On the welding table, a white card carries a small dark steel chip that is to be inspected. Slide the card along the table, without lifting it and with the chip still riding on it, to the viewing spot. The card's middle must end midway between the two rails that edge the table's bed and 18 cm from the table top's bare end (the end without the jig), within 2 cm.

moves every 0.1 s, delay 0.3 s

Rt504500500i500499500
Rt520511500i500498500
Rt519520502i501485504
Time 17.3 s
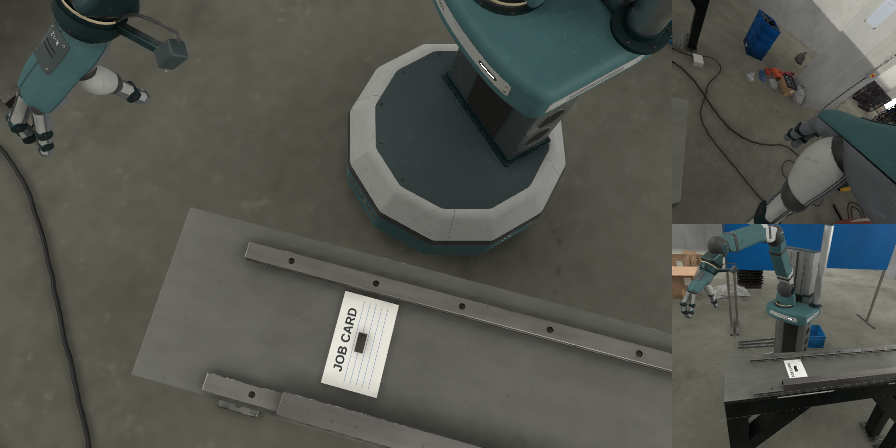C573 R435653322500600500414500450096t515488623i521606624m504606625e534594384

Rt515537502i502479504
Rt507533501i501479503
Rt505530498i500479501
Rt506518497i499479499
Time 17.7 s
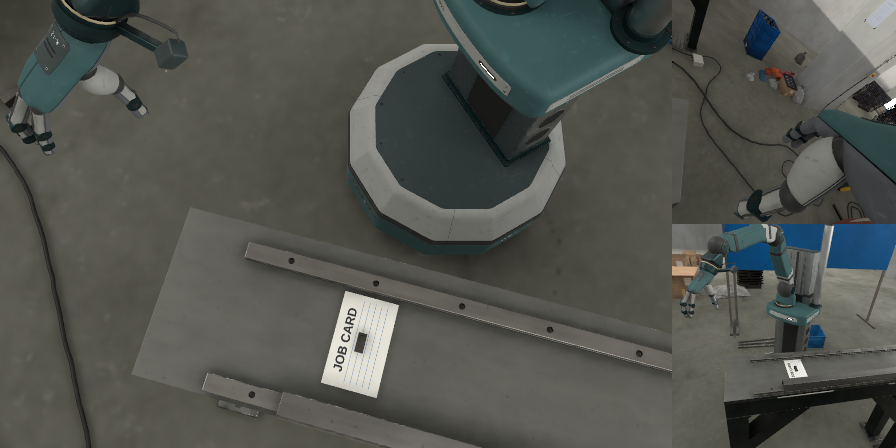C573 R435653322500600500414500450086t532501625i522598627m504606625e534594384

Rt507510497i499479497
Rt507504498i499484497
Rt508501498
Rt508501498
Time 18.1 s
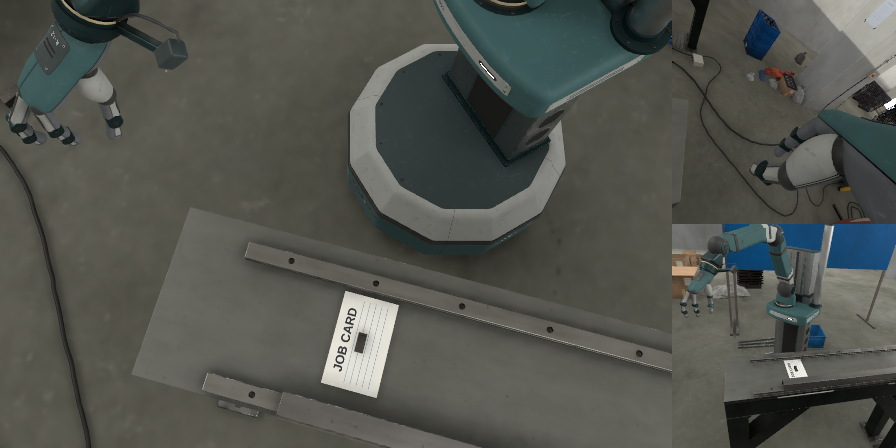C573 R435653322500600500414500450038t540535624i522570628m504606625e534594384

Rt508501498
Rt508501497
Rt508501497
R505502497499499501500t508501497
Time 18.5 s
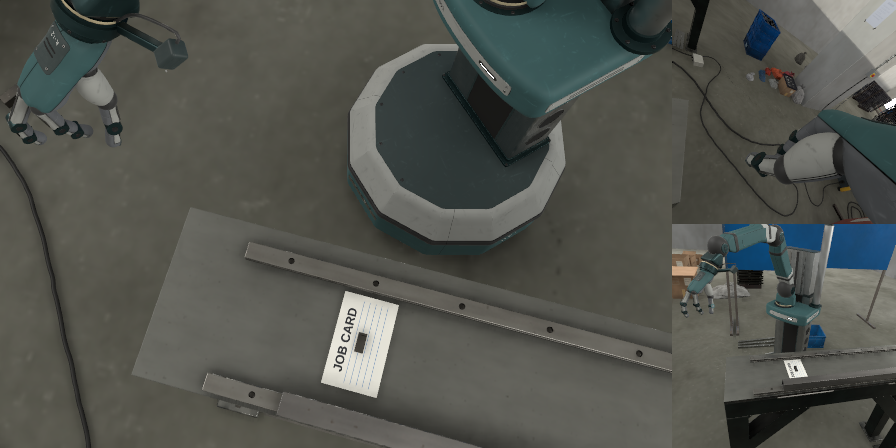C573 R435653322500600500414500450030t550537621i521558626m504606625e534594384

R513504493498498503500t508500497
R526508487496495507500t508501496
R538512481494493510500t508501496
R546516476492492511500t508501495
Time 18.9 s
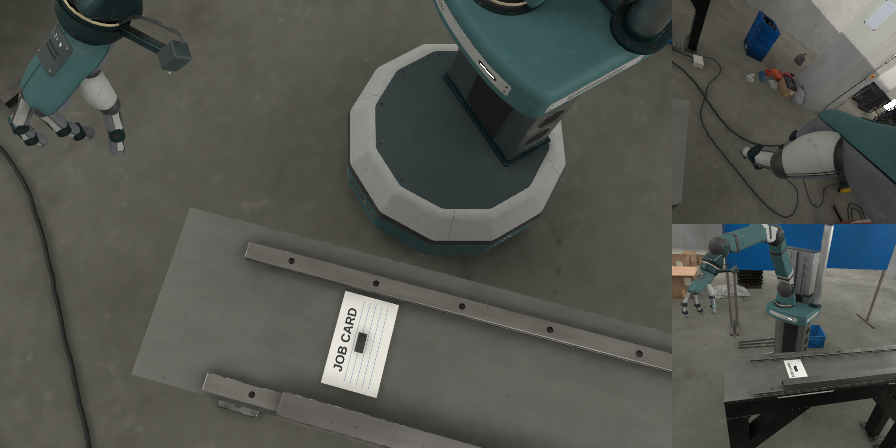C573 R436654321499600499414499449029t559538618i521558626m504606625e534593384

R548518475492491511500t508501495
R548519474491490512500t507502495
R549520474491490511500t507502495
R549521473490490510500t507502495
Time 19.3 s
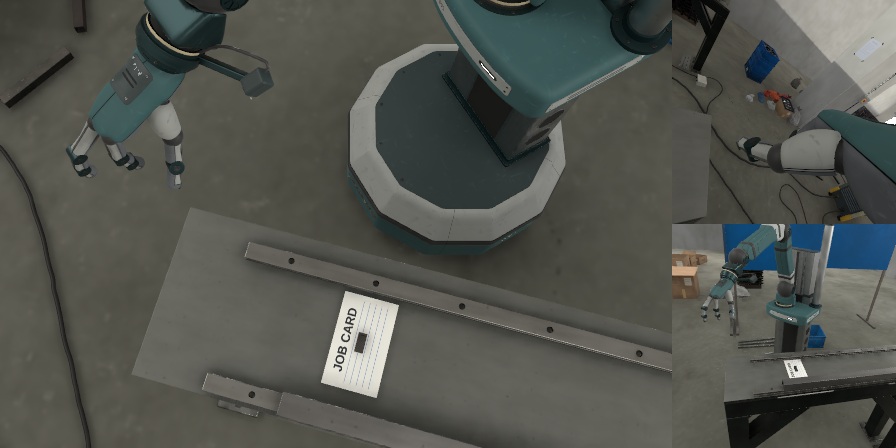C573 R451659313486598489421482442028t569539612i521558626m504606625e546589388

R548521473490490510500t507502495
R547522473490489510500t507502494
R547523473489489509500t509504491
R546525473489489509500t511505488
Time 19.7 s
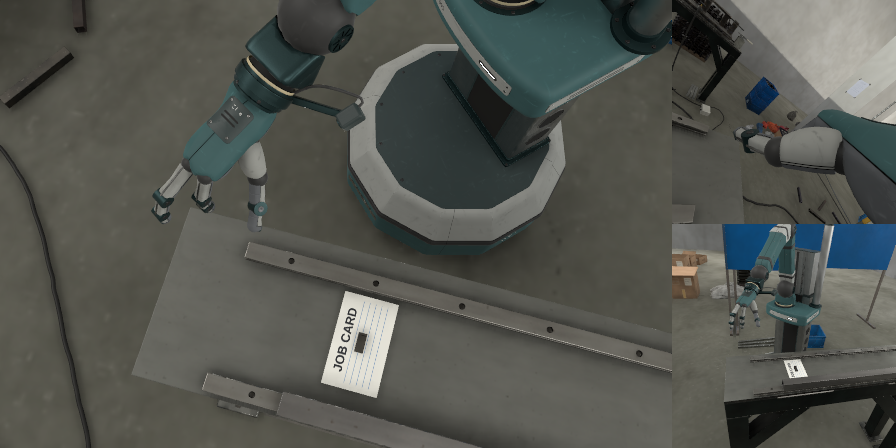C573 R469667303473593474434462435025t578542606i521558626m504606625e555586392

R546526474489489508500t512506486
R545527474488489508500t511507485
R545528473488489507500t509507486
R542528474488490506500t506506488
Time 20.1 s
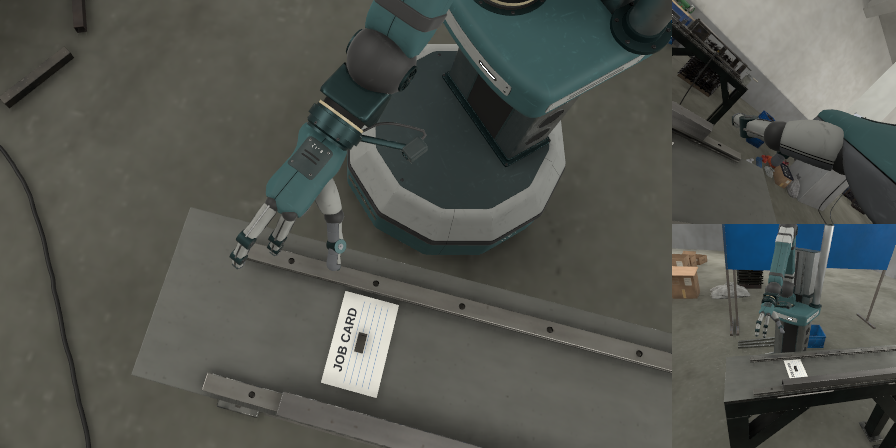C573 R488676293466583456450444433021t590546595i521558626m504606625e555586389

R539527476489490506500t504505490
R532522481491492505500t503504492
R523516486494494503500t502503494
R513509492496497501500t502502495
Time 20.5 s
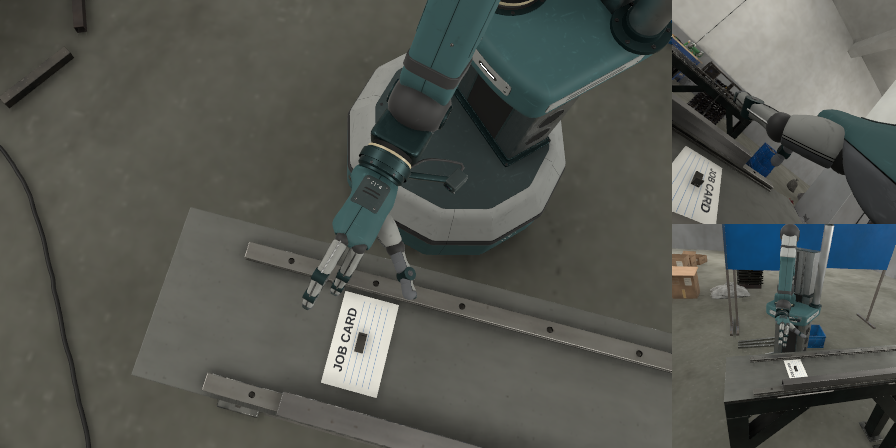C573 R505686283466571439465430438013t601554578i521558626m504606625e551591375

R506504496
hold
hold
R500501500
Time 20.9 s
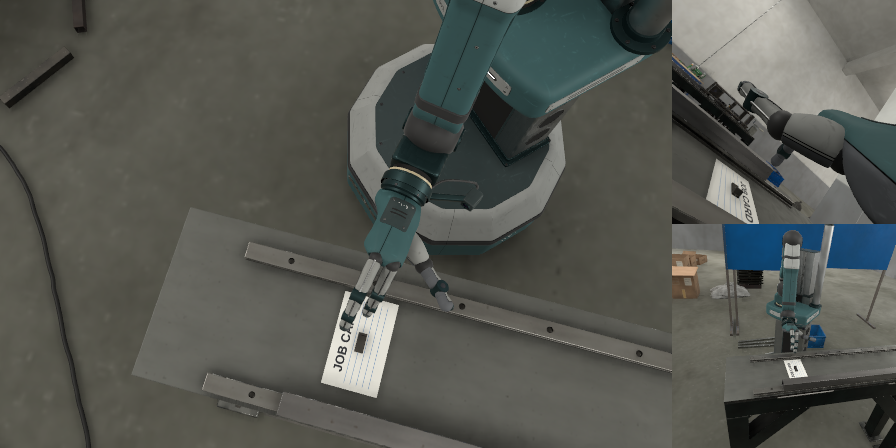C573 R513692278468565431473424441009t604558570i521558626m504606625e548597363

R499507500
R498515501t501499500
R498521501t502498500
R499523500
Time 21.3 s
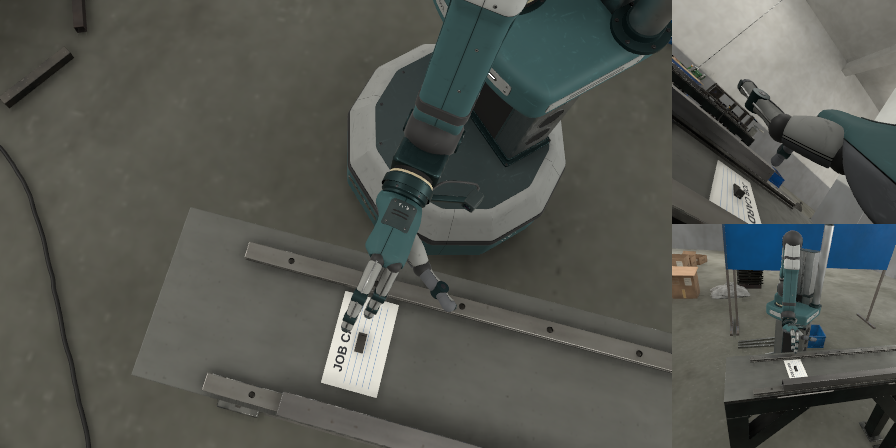C573 R513692278468565431473424441009t604558569i521558626m504606625e548598362

R500522500t502498499
R500520500t502498499
R500516501
R500513500t501499499
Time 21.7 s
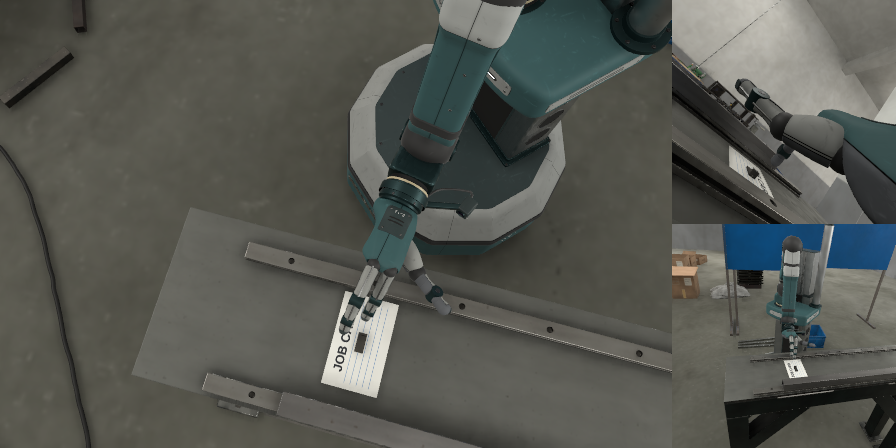C573 R513700278468565431472424442011t606556569i521558626m504606625e545602356

R500510500
R500509500
Rt500500499
hold
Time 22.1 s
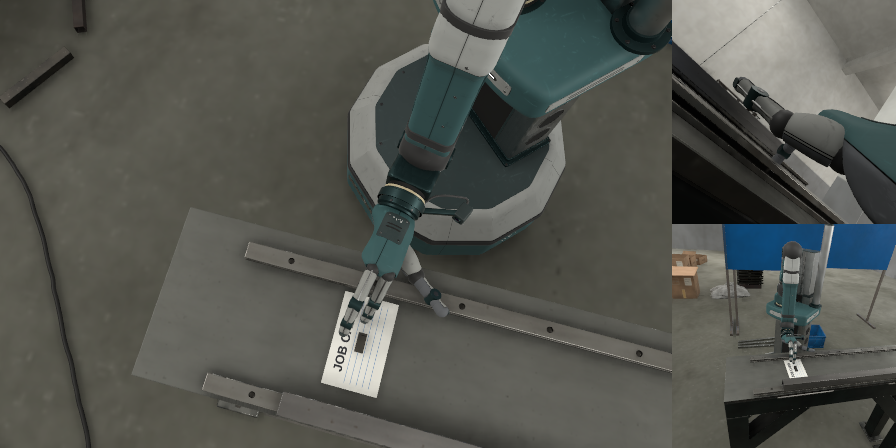C573 R513707278468565431472424442012t608555568i521558626m504606625e542608351

Ri499497499
Rt500501500i499496498
R499502500i499495497
R495503501501501500500t500501500i500494497
R490503502501502500500t500500499i500493498
R484503503501503500500i500492499
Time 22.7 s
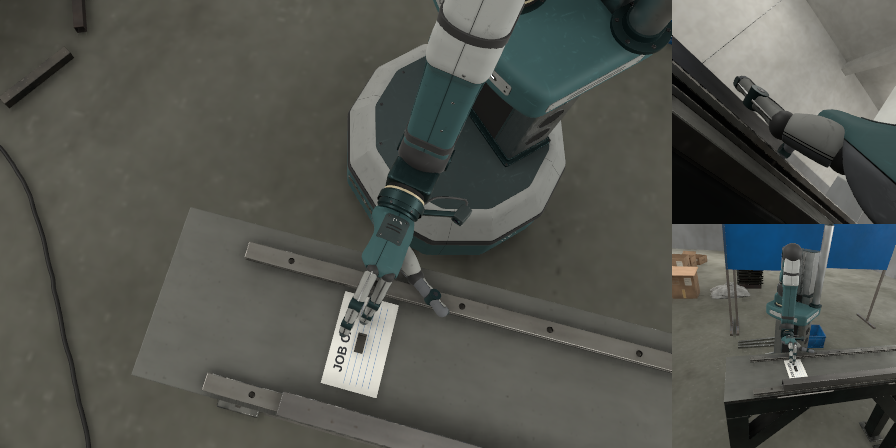C573 R513708278468564431473423442013t608555567i521559625m504606625e542609349

R478503503500504500500i500492499
R474503504500505500500t500500499i500491499
R473504504501505500500i500491498
R473504504501505500500i499491498
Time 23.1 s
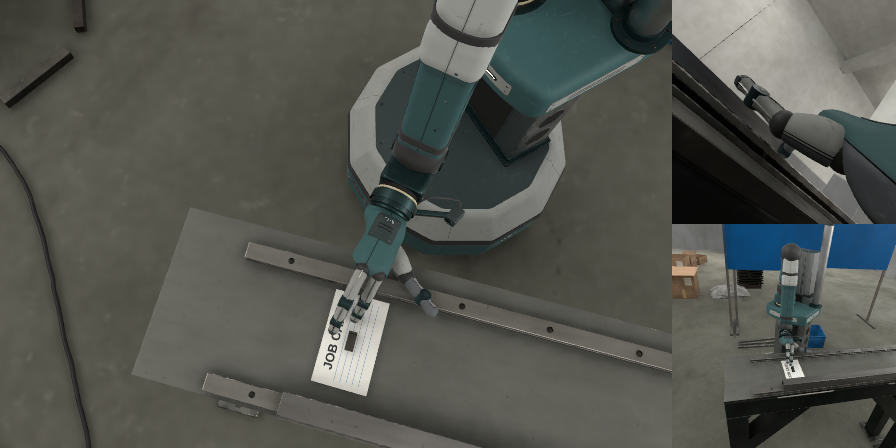C573 R509708279466564431471423442012t608556567i521559625m504606625e540610349

R473504504501505499500t500501500i498491497
R473504504501505499500t500501500i497493497
R476504504502504500500i497498498
R481504504502503500500t501500499i498502499
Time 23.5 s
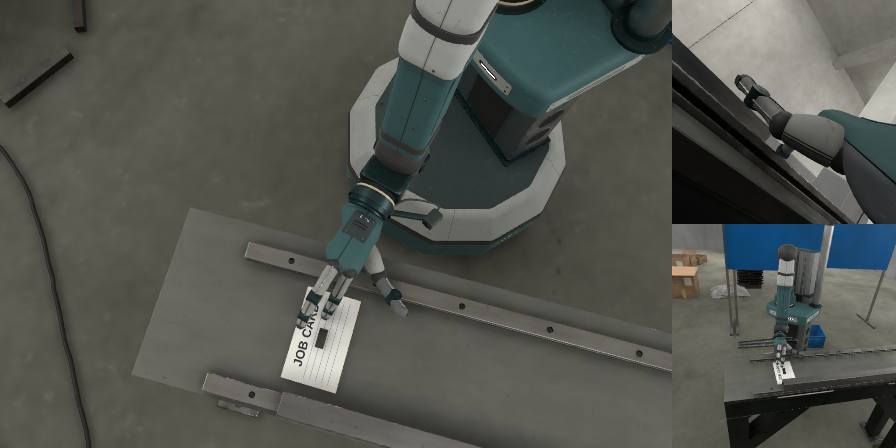C573 R498708280461563434467423445012t608555565i522558626m504606625e536611351

R487503503501502500500i500502499
Ri502499498
R496501501t501500499i504496498
Ri503493499
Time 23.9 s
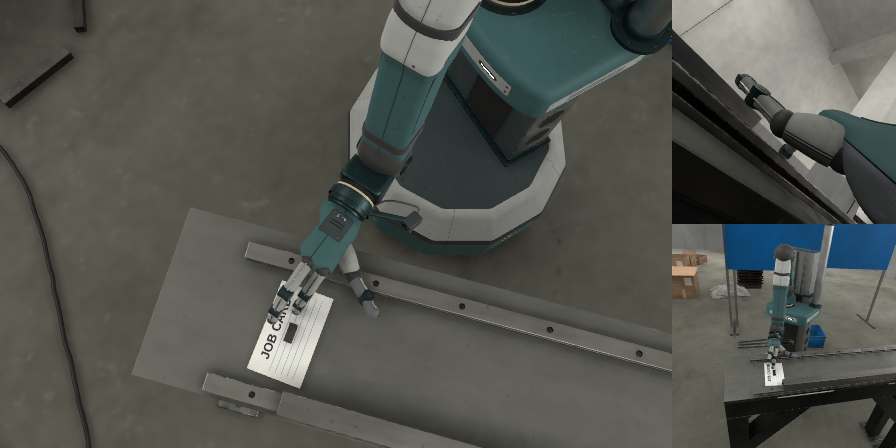C573 R491708281458564436465423446012t608556565i519560626m504606625e533611352

Ri502491499
Rt501500498i500491499
Rt501501497i498491499
R500500499501500499500t500501497i496491499
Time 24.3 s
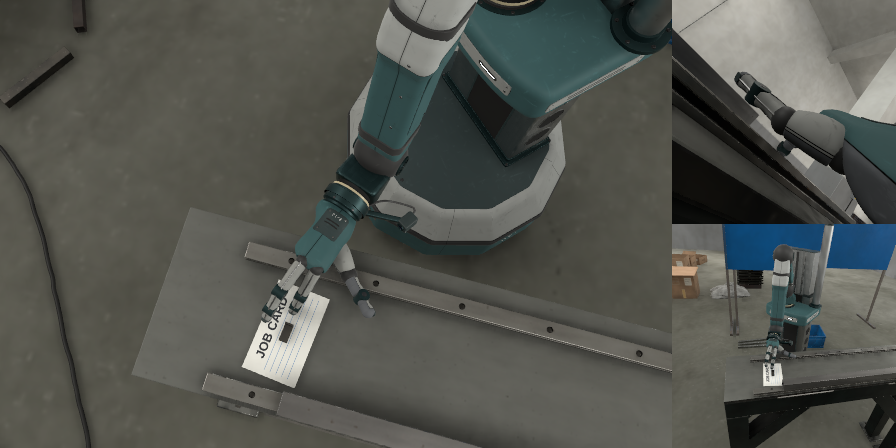C573 R489708281457564437464423447012t609556564i523560625m504606625e532611352

R500497499t500501497i496491498
R499489500t500501498i496492497
R500478501t499502500i497501499
R502464504t499502500i498509501
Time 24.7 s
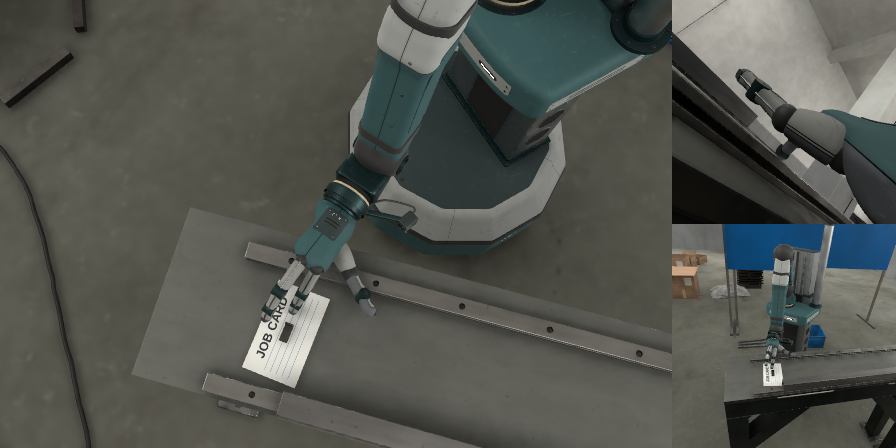C573 R489708281457564437464423447010t610557562i522557626m504606625e532611353

R505456507501500499500i501507501
R509453513502500499500i503503500
R513454519502500499500t499501500i503500500
R516461525502500499500t498501501
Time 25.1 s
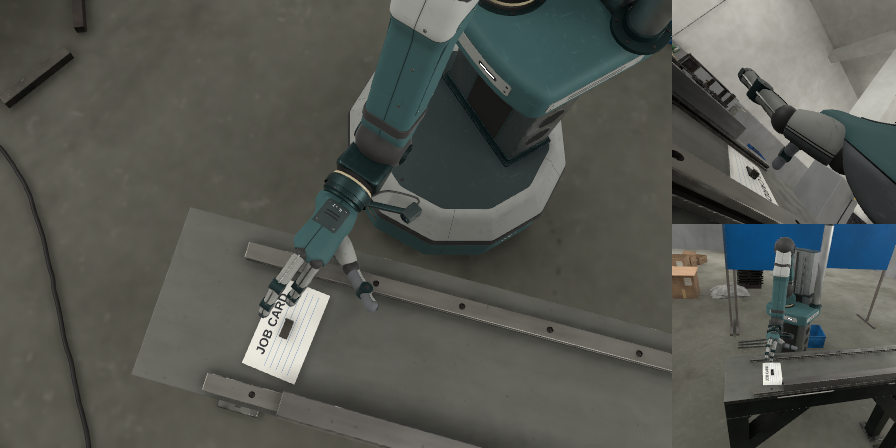C573 R489697282457565437463424446007t609559560i518557625m504606625e536604358

R517470527502500498500t498502501
R514481522t499502500
R510490515501500499500t500501500
R505496508t501499499
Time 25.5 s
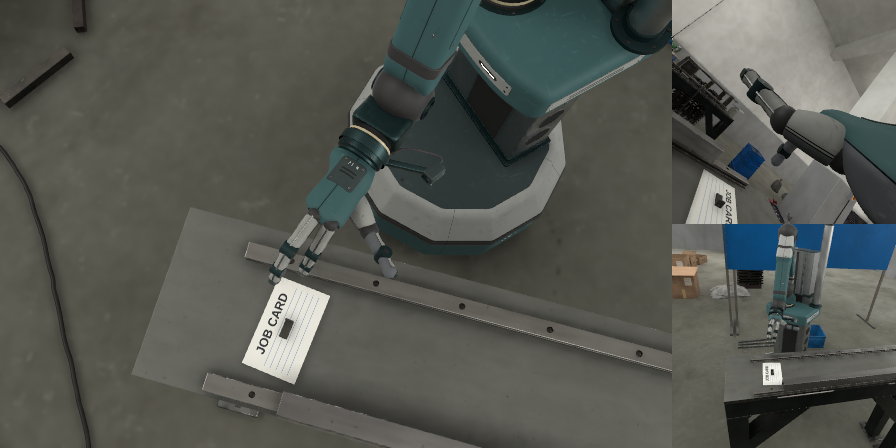C573 R494680291458567439462426444007t608560560i521558625m504606625e548591376

Rt502498499
Rt502497499
Rt502497499
Rt502498499
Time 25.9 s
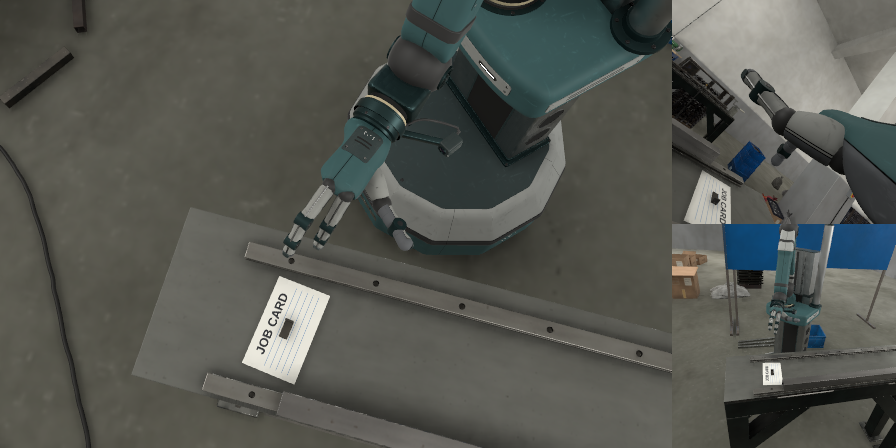C573 R498676296459569440461427444006t607561560i521558625m504606625e555587386

Rt501499499
hold
hold
hold
